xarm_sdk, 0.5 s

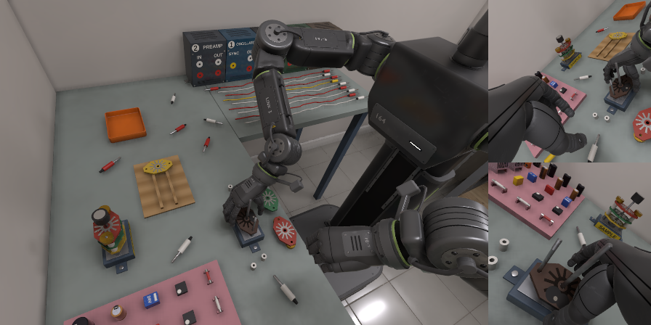R 548 -9 52, 0 17 -98, 100 -1 0, 68, tips 13 -1 104, 17 80 105, 3 79 105, -11 80 102, -23 78 91. L 499 170 202, -11 -23 -97, -90 43 0, 15, tips 12 -20 105, 12 -59 106, 5 -37 62, -9 -33 55, -18 -33 50. Base. Camera 741 267 619, -35 -58 -73, -90 42 9
right.set_servo_cartesian([548.3, -9.1, 52.3, -179.9, -10.1, 89.7])
right.set_gripper_position(720)
right.move_thumb(12.8, -1.3, 104.5)
right.move_index(17.4, 79.6, 105.4)
right.move_middle(3.4, 79.5, 105.2)
right.move_ring(-10.7, 79.9, 102.4)
right.move_little(-23.0, 77.6, 90.7)
left.set_servo_cartesian([498.5, 170.1, 202.5, 180.0, -14.5, -115.2])
left.set_gripper_position(160)
left.move_thumb(12.1, -20.1, 104.8)
left.move_index(12.5, -59.0, 105.8)
left.move_middle(5.4, -36.8, 62.1)
left.move_ring(-8.7, -33.5, 55.4)
left.move_little(-18.0, -32.9, 49.8)
base.move(0.0, 0.0, 0.0)

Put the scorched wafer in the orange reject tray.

right.set_servo_cartesian([548.0, -8.1, 51.6, -180.0, -9.8, 89.7])
right.set_gripper_position(529)
right.move_thumb(12.8, 7.2, 104.5)
right.move_index(17.4, 72.6, 105.4)
right.move_middle(3.4, 72.9, 105.2)
right.move_ring(-10.7, 71.4, 102.4)
right.move_little(-22.9, 73.8, 91.5)
left.set_servo_cartesian([498.6, 170.5, 202.3, 180.0, -14.5, -115.2])
left.set_gripper_position(158)
left.move_thumb(12.3, -20.9, 104.8)
left.move_index(12.2, -58.7, 105.8)
left.move_middle(5.4, -36.9, 62.3)
left.move_ring(-8.3, -33.4, 54.6)
left.move_little(-17.7, -33.0, 49.9)
base.move(-0.1, 0.0, 0.0)
